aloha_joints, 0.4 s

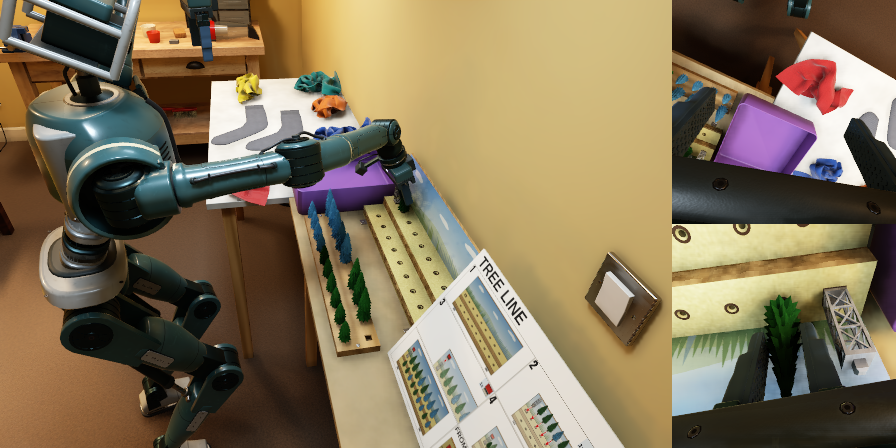R joints 95 10 -111 43 -88 64 -138, 700 -149 89, 37 -7 -93, 13 99 -2, 28. L joints 155 31 -99 99 149 -106 72, 269 104 446, 0 0 -100, 0 100 0, 110. Torso joints 330. Base. Camera 86 -974 758, 35 71 -61, 90 -42 3
[2.697, 0.538, -1.725, 1.720, 2.601, -1.843, 1.258, 1.00, 1.656, 0.181, -1.936, 0.749, -1.528, 1.118, -2.404, 0.25, 0.330, 0.000, 0.000, 0.000]

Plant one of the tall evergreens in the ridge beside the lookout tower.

[2.697, 0.539, -1.725, 1.721, 2.601, -1.844, 1.258, 1.00, 1.659, 0.187, -1.942, 0.765, -1.538, 1.113, -2.391, 0.39, 0.330, 0.000, 0.000, 0.000]
